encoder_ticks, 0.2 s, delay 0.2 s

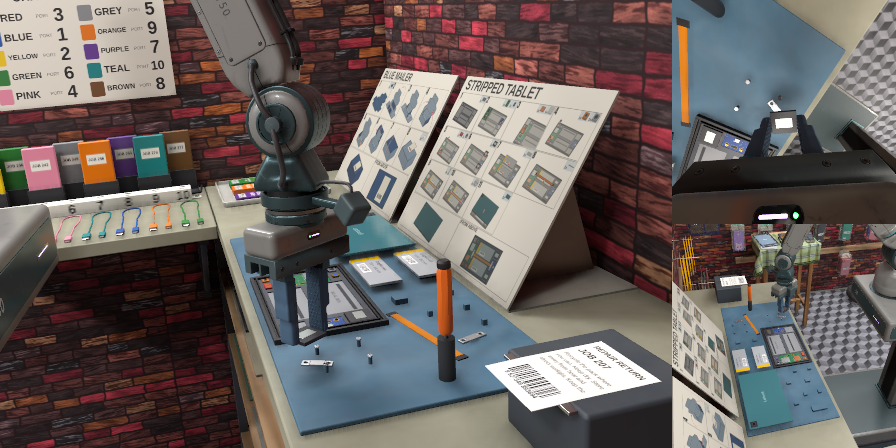R joints 0 40 -13 120 18 23 26, 477 -86 56, -2 -2 -100, -80 -60 3, 33. Torso joints 571. Base. Camera 406 -747 359, 17 95 -28, 98 -19 -8
2049,2503,1901,3411,2251,2311,2347,33,571,0,0,2048

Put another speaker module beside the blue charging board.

1984,2491,1970,3435,2096,2279,2162,30,571,0,0,2048
